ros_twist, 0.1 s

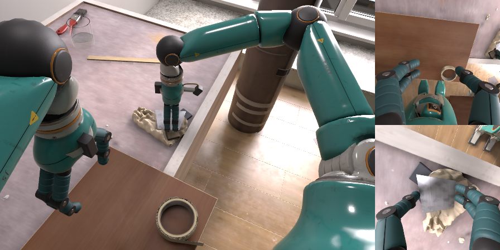R 488 -391 769, -3 -1 -100, -38 92 0, 69, tips 0 -44 145, 12 42 146, -12 42 146. L 477 -39 983, 0 0 -100, 0 -100 0, 70, tips 0 44 145, 12 -43 147, -12 -43 147. Camera 270 91 1378, 21 -60 -77, -91 -40 7

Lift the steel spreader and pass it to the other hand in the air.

right_twist: {linear: {x: -0.003, y: -0.004, z: -0.014}, angular: {x: 0.00, y: 0.00, z: 0.00}}
right_gripper: {position: 0.070}
right_thumb: {thumb_x: 0.000, thumb_y: 0.000, thumb_z: 0.000}
right_index: {index_x: 0.000, index_y: 0.000, index_z: 0.000}
right_middle: {middle_x: 0.000, middle_y: 0.000, middle_z: 0.000}
left_twist: {linear: {x: 0.000, y: -0.001, z: 0.000}, angular: {x: 0.00, y: 0.00, z: 0.00}}
left_gripper: {position: 0.071}
left_thumb: {thumb_x: 0.000, thumb_y: 0.000, thumb_z: 0.000}
left_index: {index_x: 0.000, index_y: 0.000, index_z: 0.000}
left_middle: {middle_x: 0.000, middle_y: 0.000, middle_z: 0.000}
